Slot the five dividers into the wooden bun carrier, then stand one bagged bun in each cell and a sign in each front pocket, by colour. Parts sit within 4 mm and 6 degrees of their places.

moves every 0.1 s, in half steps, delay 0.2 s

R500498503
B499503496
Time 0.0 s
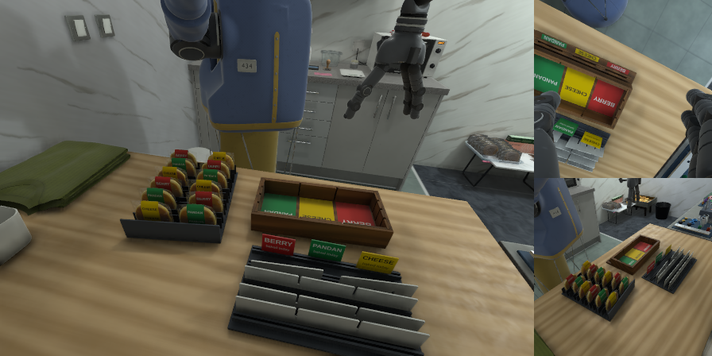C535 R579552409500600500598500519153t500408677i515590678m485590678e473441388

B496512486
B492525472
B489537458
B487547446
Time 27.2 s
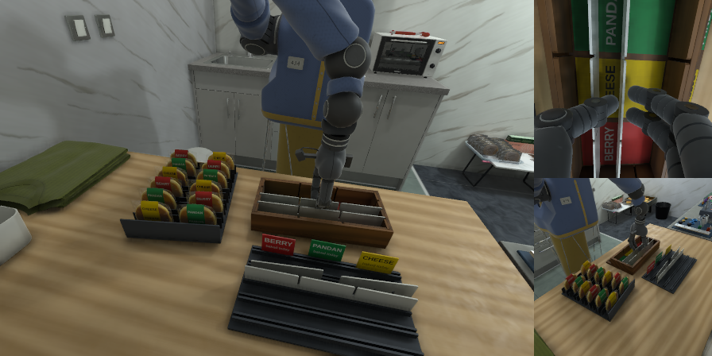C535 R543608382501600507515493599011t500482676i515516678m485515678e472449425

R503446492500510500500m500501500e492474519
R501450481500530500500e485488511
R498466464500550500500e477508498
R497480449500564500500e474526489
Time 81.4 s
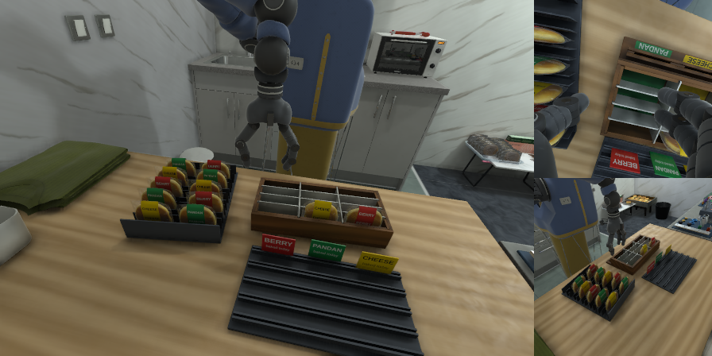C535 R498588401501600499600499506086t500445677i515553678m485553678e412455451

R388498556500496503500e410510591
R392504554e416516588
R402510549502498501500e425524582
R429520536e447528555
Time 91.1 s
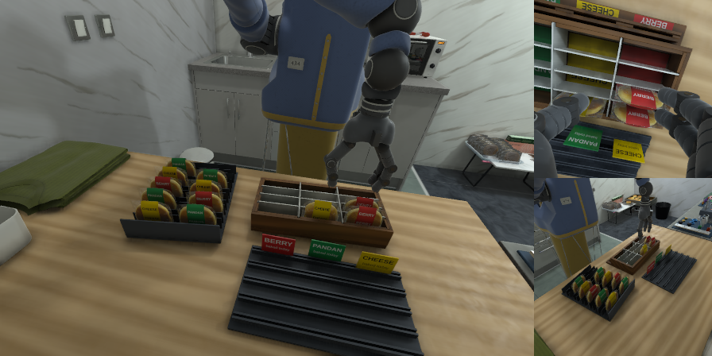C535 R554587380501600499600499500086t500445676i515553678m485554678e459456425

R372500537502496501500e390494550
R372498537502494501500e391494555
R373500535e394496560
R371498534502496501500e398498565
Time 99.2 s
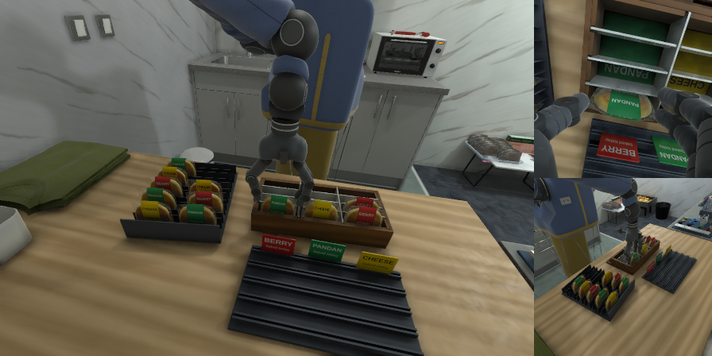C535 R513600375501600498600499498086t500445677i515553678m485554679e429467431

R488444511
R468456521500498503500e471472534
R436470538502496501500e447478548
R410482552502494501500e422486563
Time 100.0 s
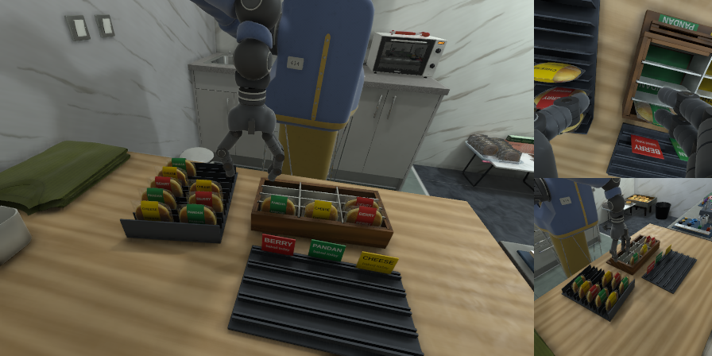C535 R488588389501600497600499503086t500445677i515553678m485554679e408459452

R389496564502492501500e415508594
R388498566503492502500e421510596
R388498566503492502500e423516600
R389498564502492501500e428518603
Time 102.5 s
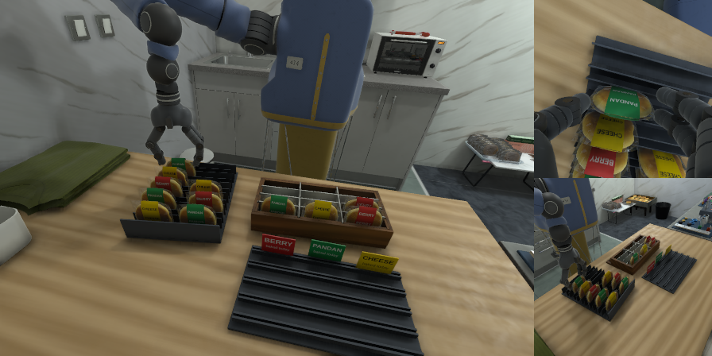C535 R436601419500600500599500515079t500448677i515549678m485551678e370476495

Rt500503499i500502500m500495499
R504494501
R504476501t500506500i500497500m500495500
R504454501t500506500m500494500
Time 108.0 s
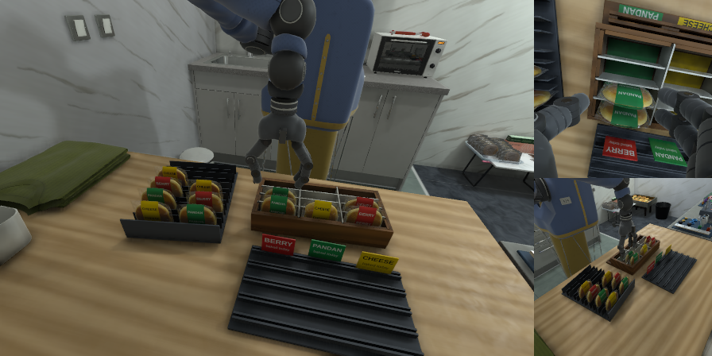C535 R510590384501600498600499498085t500446676i515553678m485554678e420463439

R385492517502492501500e420502566
R383496518502492501500e423504568
R385496517502492501500e429506567
R392502515502494501500e436510560
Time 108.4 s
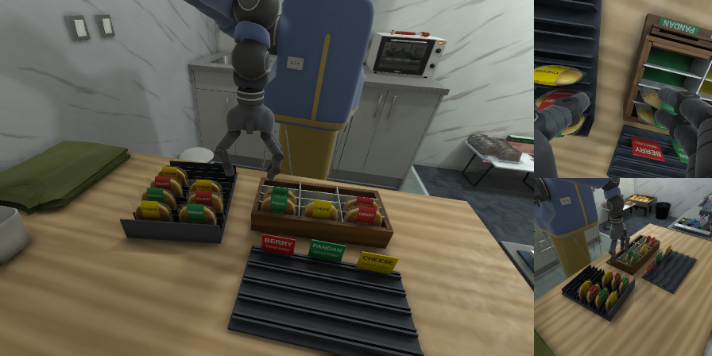C535 R487588387501600499600499503085t500446676i515553678m485554678e404462453

R403510513500494503500e444514551
R432518511500496503500e463518532
R461524507e478518514
R486516502
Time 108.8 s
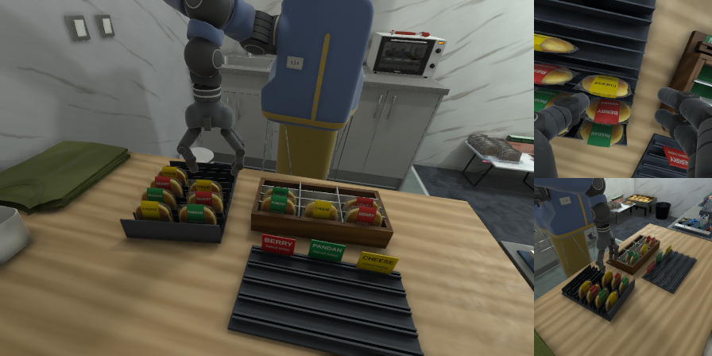C535 R467589390501600499600499508086t500446676i515553678m485554678e395463463

hold
hold
hold
hold
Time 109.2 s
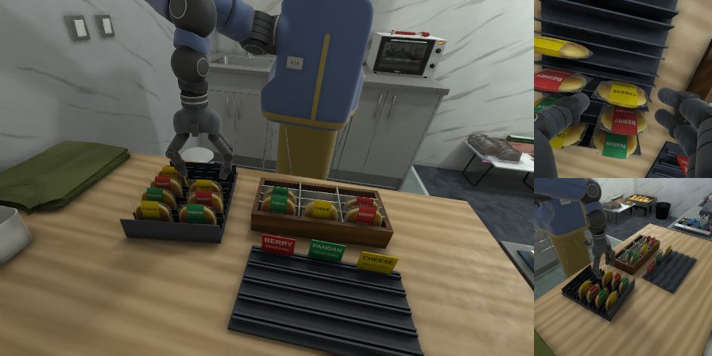C535 R461593391500600499600500508086t500446676i515553678m485554678e392465465

R502516501
R502534501
R502540501
R502532501500498500500
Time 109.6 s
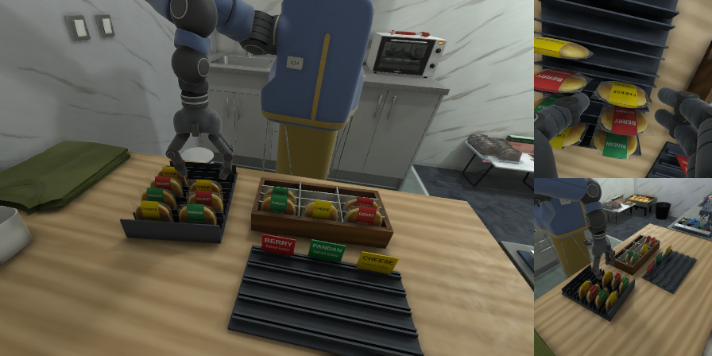C535 R461595391500600499600500508086t500446676i515553678m485554678e392468464

R503516502
R503504502
hold
hold
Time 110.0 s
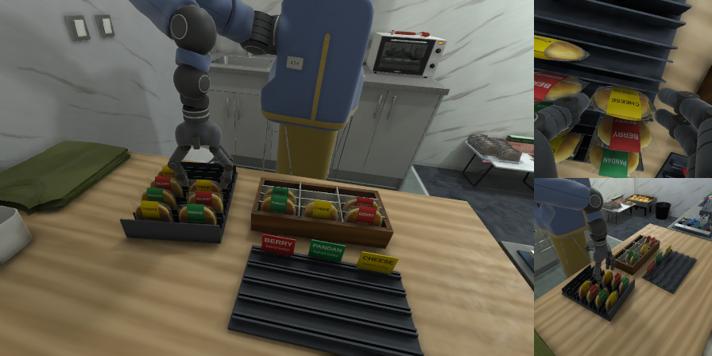C535 R461601391500600500600500509086t500446676i515553678m485554678e391471462

Rt500509500i500492500m500492500
Rt500512500i500488500m500488500
Rt500512500i500488500m500488500
Rt500501500i500501500m500499500
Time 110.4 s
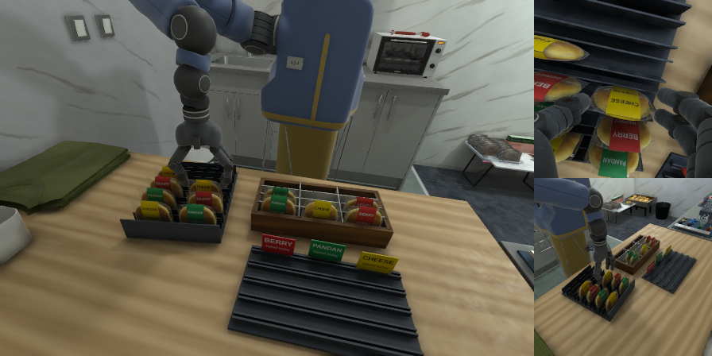C535 R461601391500600500600500509079t500449677i515550678m485551678e391471462

Rt500503499i500503500m500496499
Ri500503500
R503486502t500506499i500498499m500493499
R503466502i500498500
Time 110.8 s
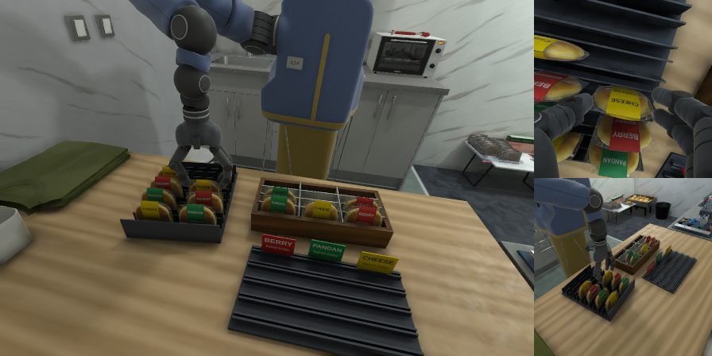C535 R461601391500600500600500509075t500451676i515546678m485551678e391471462

R504444501i500498500e503470517
R509428501500502500500m500493500e509460519
R528424498t500505500i500499500
R558432494i500499500
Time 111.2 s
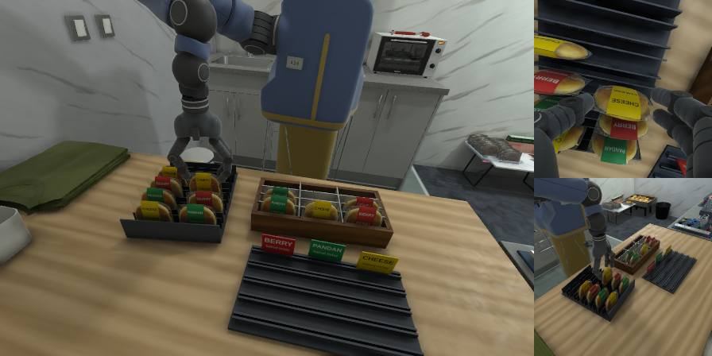C535 R461593391500600499600500509073t500452676i515544678m485550678e391467464

R590446487502502501500
R612458483502504501500e567472447
R624466484500506500500e576474441
R628468485500506500500e577480439
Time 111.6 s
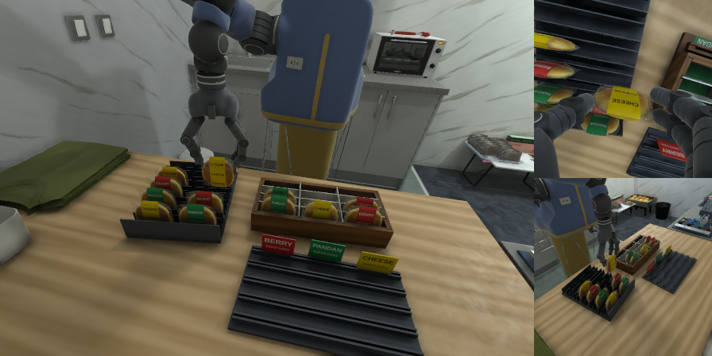C535 R478580389500600500600500507072t500453677i515543678m485550678e402458459

R627470486500506500500e578486440
R628472485t500505500i500499500m500492500e582490443
R628476485500504497500e585492445
R628482485500506497500e588496444
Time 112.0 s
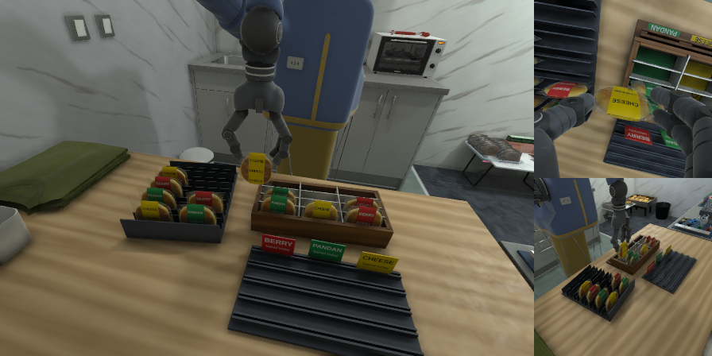C535 R504574385500600500600500503071t500453677i515543678m485549678e420453446

R624492487500506500500e588504444
R617506487500504500500e582514445
R597524490498504499500e569522451
R575540491t500506499i500499500m500493499e553530456
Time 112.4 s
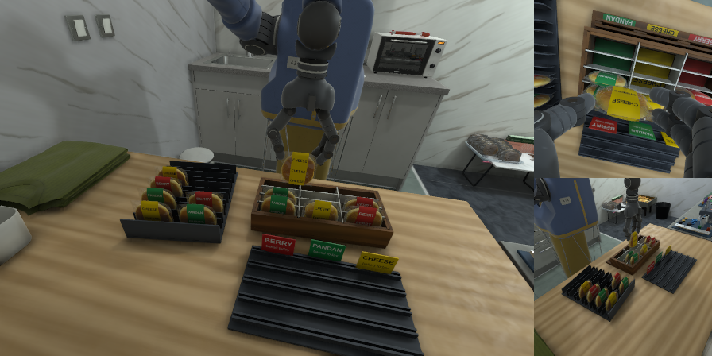C535 R527572382500600500600500500070t500453677i515543678m485549679e435452437

R548550494e532538464
R528552498e518540471
R512538501e505530482
R506518502e499516492
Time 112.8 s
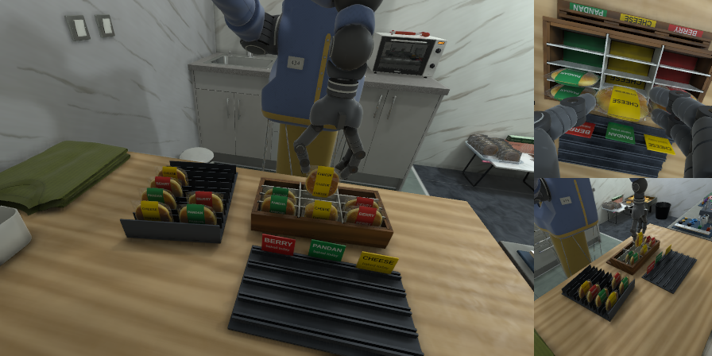C535 R541583380500600500600500498069t500454677i515542678m485549679e449459426

R503502502500502500500
hold
R502496501500500500500
R502508501
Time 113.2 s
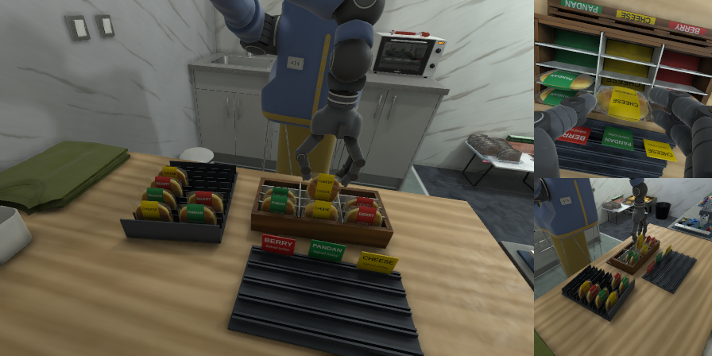C535 R541585380500600500600500497069t500454677i515542678m485548678e449460425

R502528504497498500500
R504546505
R502554504497500500500t500506499i500498499m500492499
R502552501e501532484
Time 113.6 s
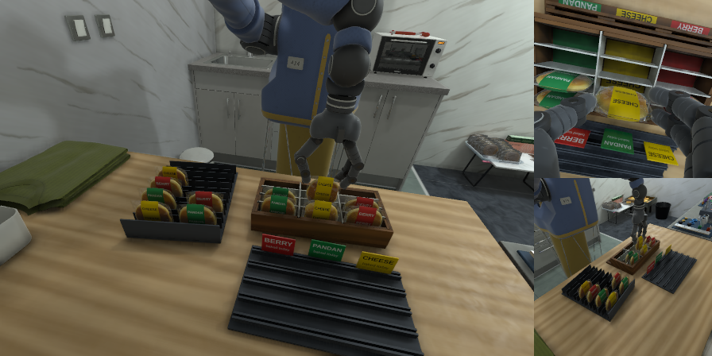C535 R542590380500600499600500498068t500454677i515542678m485548678e449464424

R502542501
R503524502
R502510501
hold
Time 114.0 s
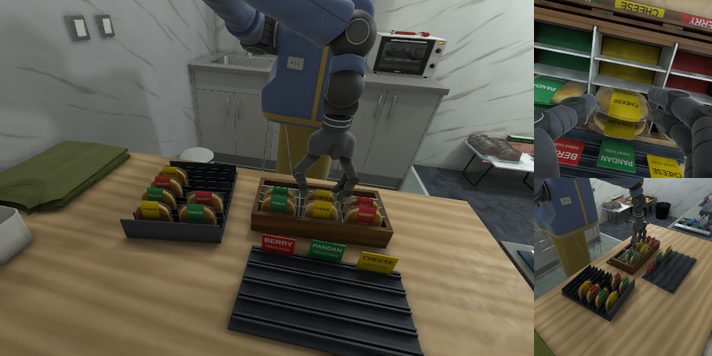C535 R542599380500600498600500498067t500455676i515540677m485548678e450468421

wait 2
Rt500503500m500496500
Rt500499500m500501500
Rt500498500i500502500m500502500
Rt500497500i500503500m500503500
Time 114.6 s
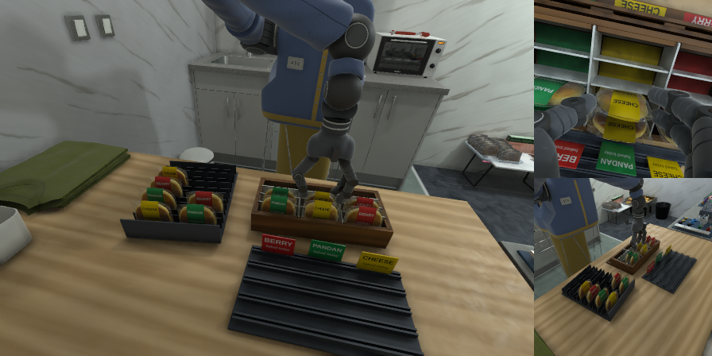C535 R541600380500600498600500498067t500455676i515540677m485548678e450469421

Rt500496500i500505500m500504500
Rt500492500i500511500m500508500
Ri500510501m500505500
Ri500508501m500501500
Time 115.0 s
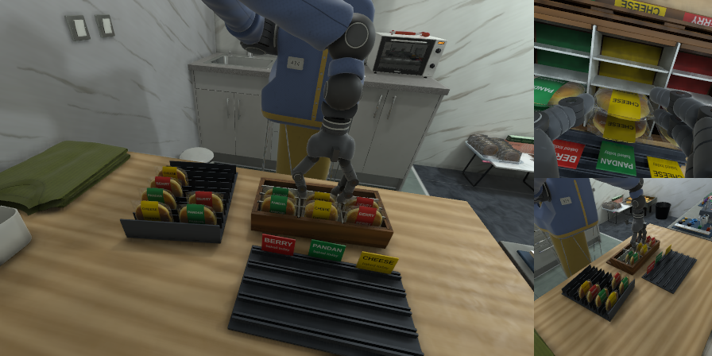C535 R541600380500600498600500498074t500451676i515543677m485551678e450469421

hold
hold
R502484501i500501500
R500462503
R489444505
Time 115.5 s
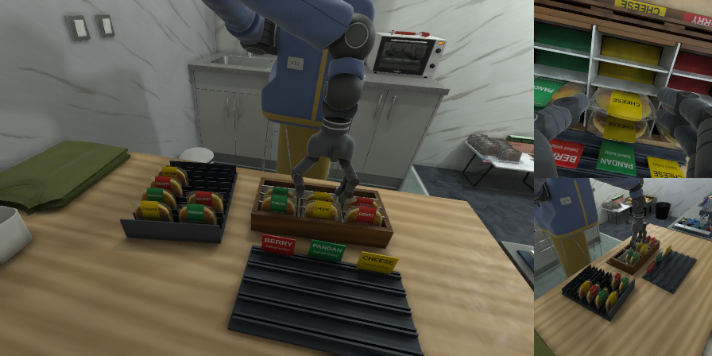C535 R541600380500600498600500498085t500446676i515553678m485554678e450469421

R469442510500498500500
R440452516e444468539
R409468522e422476548
R391484526502498501500e406488554
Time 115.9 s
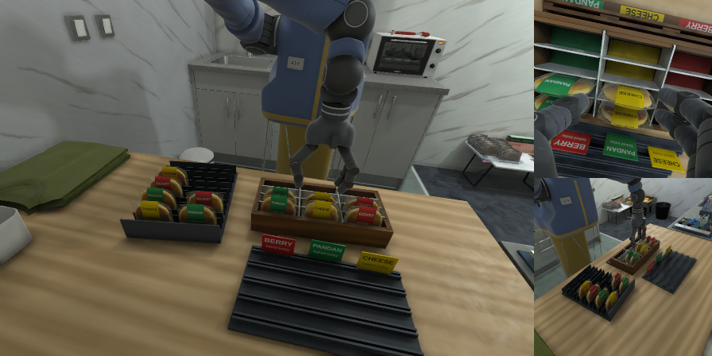C535 R538591381500600498600500498086t500445676i515553678m485554678e446464425

R383494528502496501500e402498556
R382498529502496501500e403500559
R382500529502496501500e405502563
R382500529502496501500e409506568
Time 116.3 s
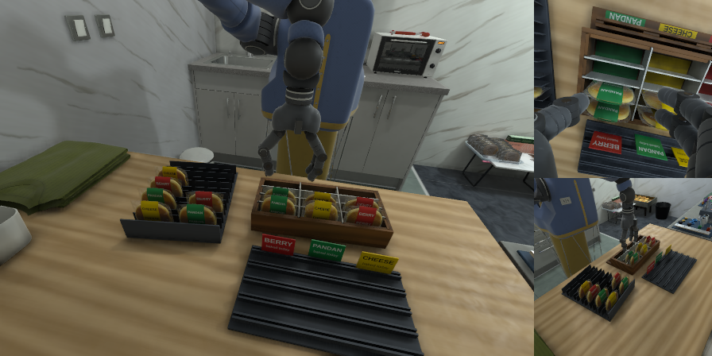C535 R513587387500600498600500501086t500445676i515553678m485554678e422460440

R383500528502496501500e411508572
R382498529502496501500e416508575
R382498529502496501500e420510576
R382500529502496501500e423512578
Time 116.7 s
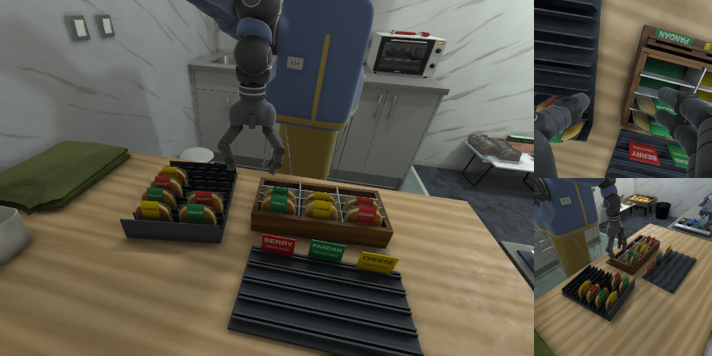C535 R488587393501600499600499504086t500445676i515553678m485554678e403460456

R383500528500496503500e428514579
R383500528500496503500e432516579
R383498528e438516581
R386502527502498501500e442520579
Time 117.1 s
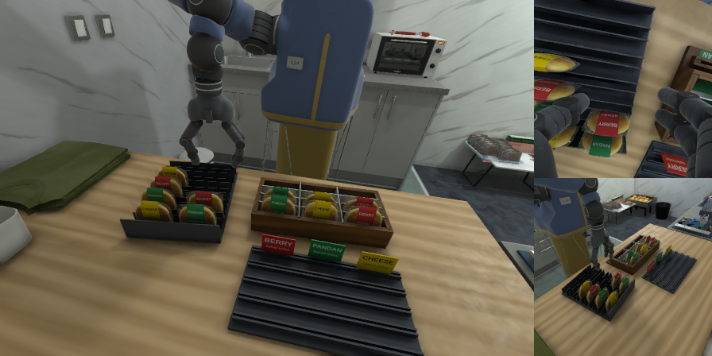C535 R466587398501600499600499506086t500445676i515553678m485554678e391462469

R393508528502498501500e451524570
R415516521500498503500
R445524513500498503500
R474522506
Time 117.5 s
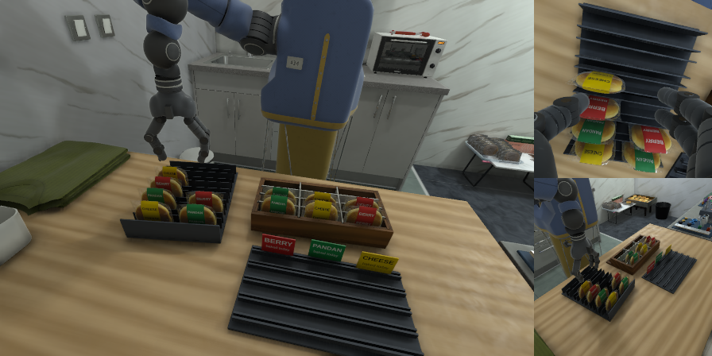C535 R439589404501600500600499508086t500445676i515553678m485554678e377467489

R493510503
hold
hold
hold
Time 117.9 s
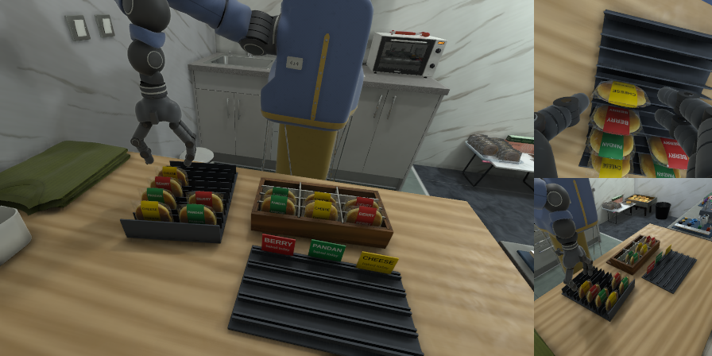C535 R433593406501600500600499509086t500445676i515553678m485554678e375469490

hold
R502516501
R502534501497500500500
R503540502
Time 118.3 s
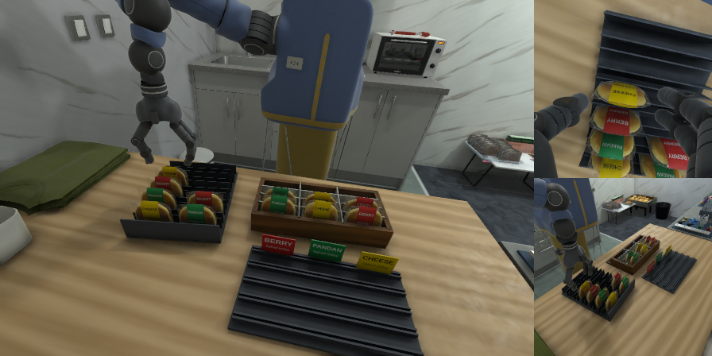C535 R433593406500600500600500509086t500445676i515553678m485554678e375469490

R502532504e496518492
R502518501
hold
hold
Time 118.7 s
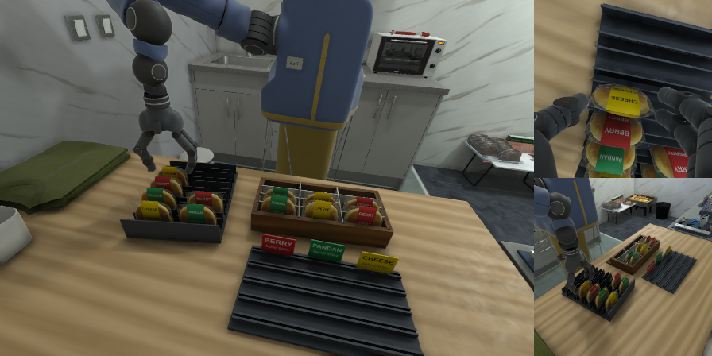C535 R433601406500600499600500509086t500445676i515553678m485554678e374473488

R503496502
hold
hold
hold
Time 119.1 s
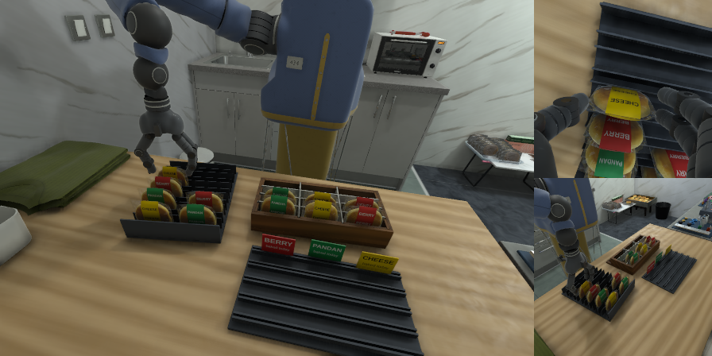C535 R433601406500600499600500509086t500445676i515553678m485554678e374473488

R503496502
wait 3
Rt500509500i500492500m500492500
Rt500512500i500488500m500488500
Rt500512500i500488500m500488500
Rt500501500i500501500m500499500
Rt500503500i500503500m500496500
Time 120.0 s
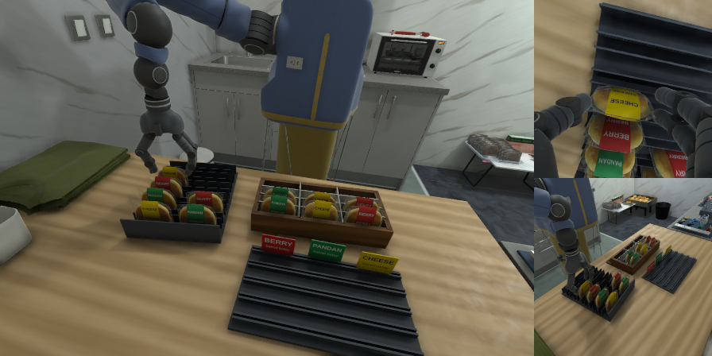C535 R433601406500600499600500509075t500450677i515545678m485551678e374473488

Ri500503500m500495499
R502484501t500506499i500498499m500493499
R502462501
R507442500i500498500
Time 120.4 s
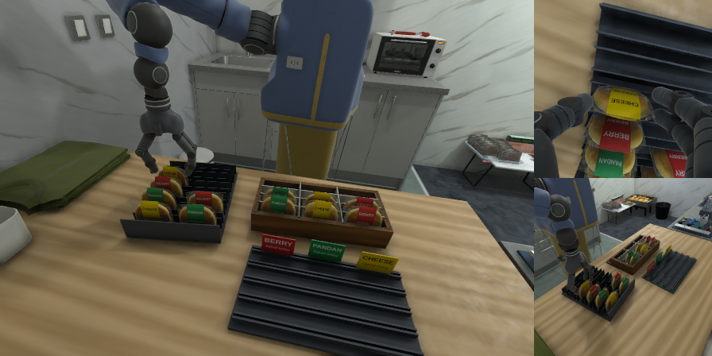C535 R433601406500600499600500509075t500451677i515546678m485551679e374473488

R512434501m500493499e509472511
R534440497502502501500t500505500e518468495
R567452491i500499500e531468470
R601468485502502501500e543472442
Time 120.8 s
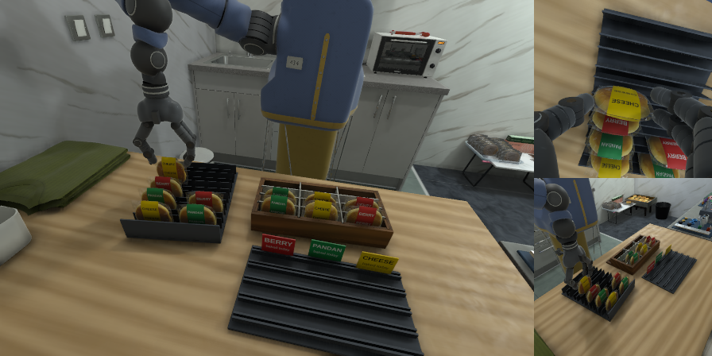C535 R434590406500600499600500509073t500452676i515544678m485550678e376467490

R622478483500504500500e552476426
R633484481e559480419
R635486482501504498500e566482417
R636488483501504498500e571486416
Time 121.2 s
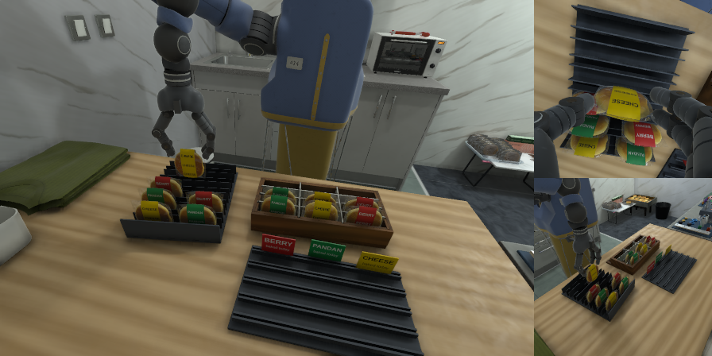C535 R452584403500600499600501507072t500452677i515543678m485549678e384462480

R635486482500504497500e573488420
R635488482500504497500t500505499i500499500m500493500e579490421
R635488482500504497500e583492424
R636488483500504500500e588496423
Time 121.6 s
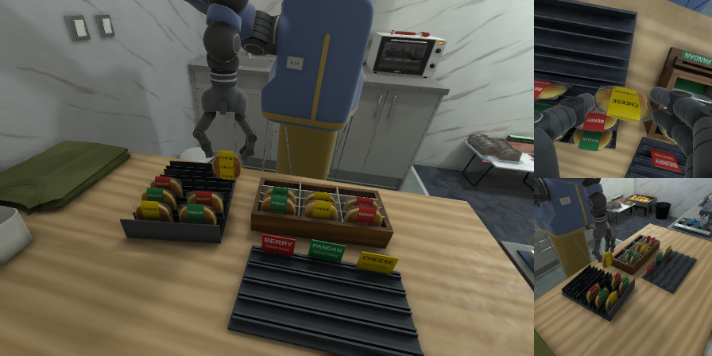C535 R484582398500600500600500504071t500453677i515543678m485549678e405456458

R636486480500506500500e590498427
R636488480e594498432
R635488482500504497500e595500437
R628494485t500506500i500498500m500492500e595504442
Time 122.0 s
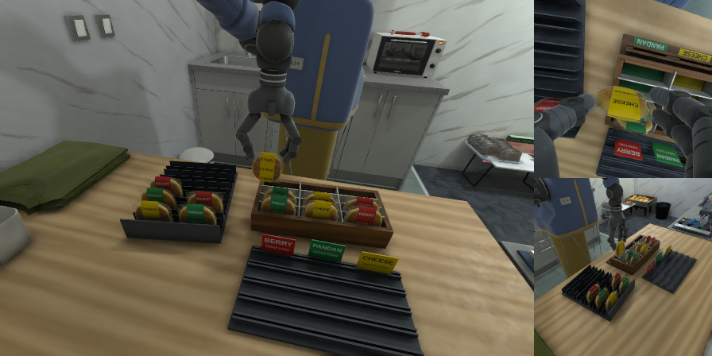C535 R512580394500600500600500500070t500454676i515542678m485549678e426454441

R619504483498504499500e589512445
R594520488e572522453
R561532494t500506499i500498500m500491499e544528465
R528530498e517524480
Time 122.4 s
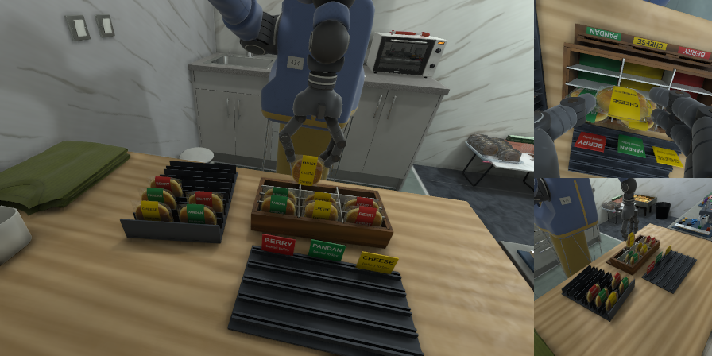C535 R537580390500600500600500498068t500454677i515541678m485549679e445455430

hold
hold
hold
hold
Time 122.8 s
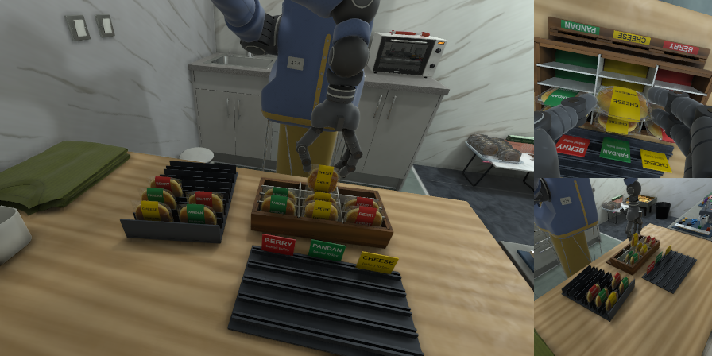C535 R543585389500600500600500497067t500455676i515540678m485548678e448458427

R503520500496498499500
R502542501494498498500
R500556503496498499500
R502554501
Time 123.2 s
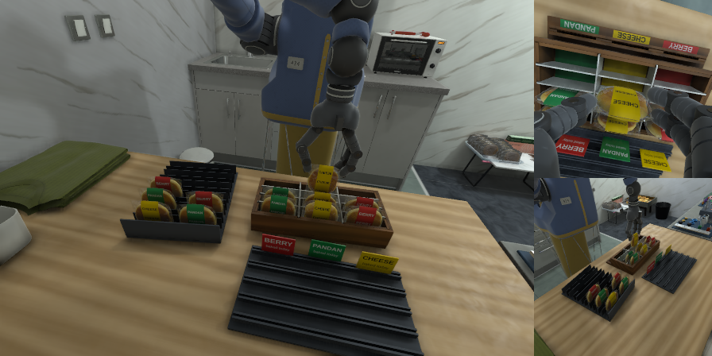C535 R543588389501600498600499498066t500455676i515540678m485548678e447461426

R503546502e504528483
R503536502
R503518502t500506499i500499499m500491499
hold
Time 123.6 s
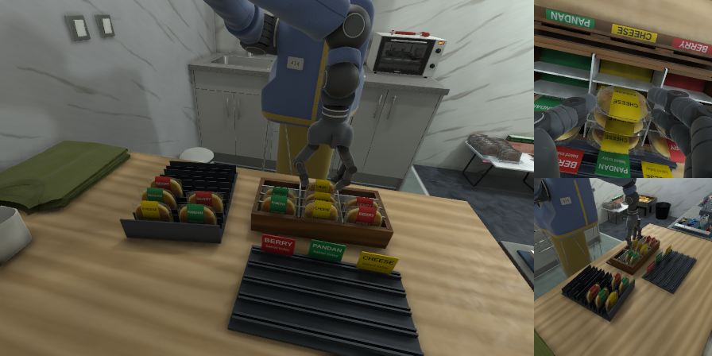C535 R543599389501600497600499499066t500455676i515540678m485547678e448466423

hold
hold
Rt500504500m500493500
Rt500501500m500498500
Rt500499500i500501500m500501500
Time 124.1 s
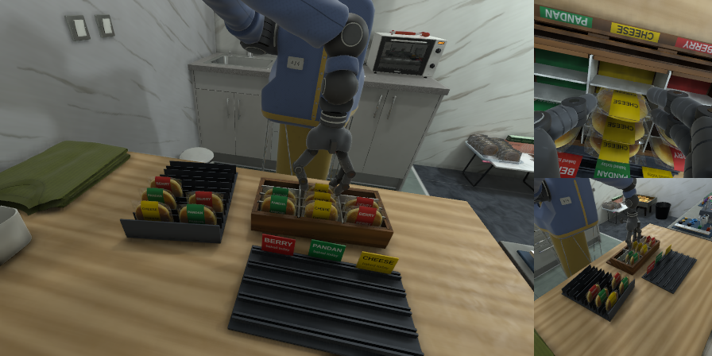C535 R543600389501600497600499499065t500455676i515539677m485547678e448467422

R502498501t500498500i500503500m500503500
Rt500497500i500504500m500504500
Rt500496500i500505500m500504500
Rt500492500i500512501m500508500
Rm500504500
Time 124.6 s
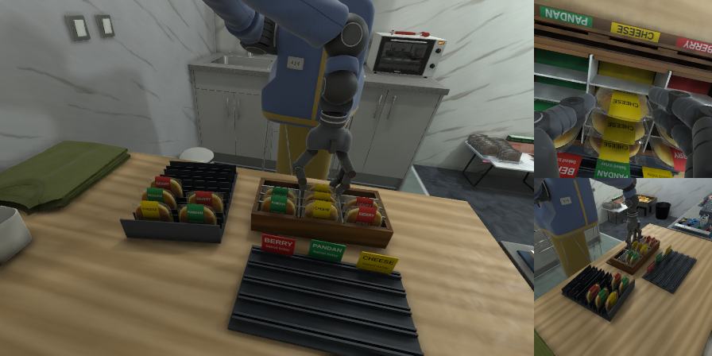C535 R543600389501600497600499499072t500452676i515542677m485551678e448467422

Rt500495500m500501500
Ri500504500
R502494501
R502472501
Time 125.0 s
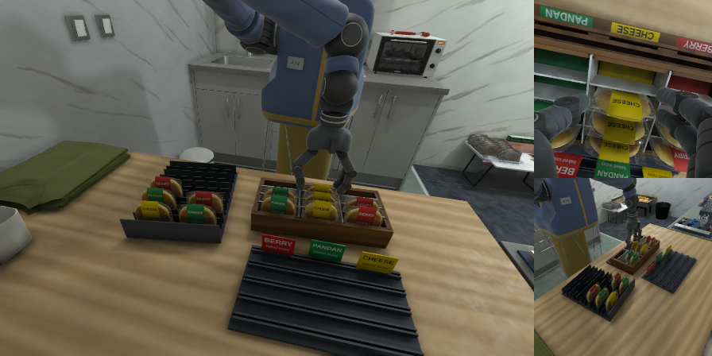C535 R543600389501600497600499499085t500446676i515552678m485554678e448467422

R496450499
R475444497500498500500
R449450493500496500500e453470536
R413466488502496501500e431478542
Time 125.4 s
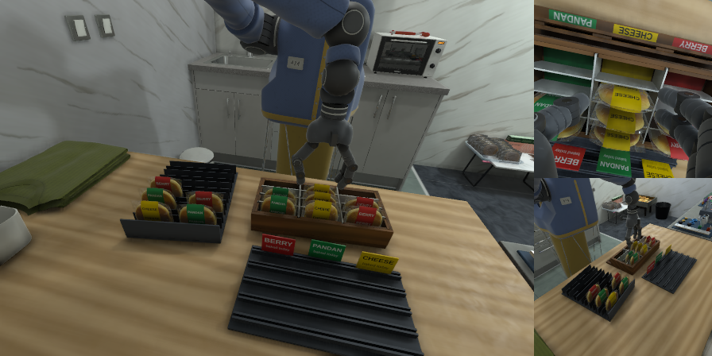C535 R540592389501600496600499499086t500446676i515553678m485554678e445463426

R387480484502494501500e414488550
R373492482502492501500e404500553
R368496483502492501500e409502553
R369496481502492501500e416502554
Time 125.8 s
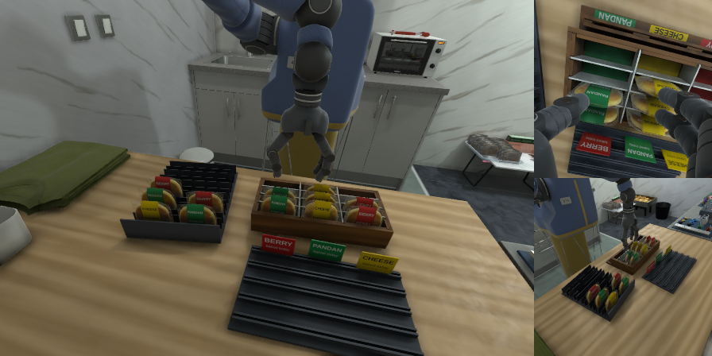C535 R518588386501600497600499504086t500446676i515553678m485554678e429459436

R371496483502490501500e422502555
R371498483502490504500e429506553
R369498481502492504500e436508550
R374502480500494503500e442510548
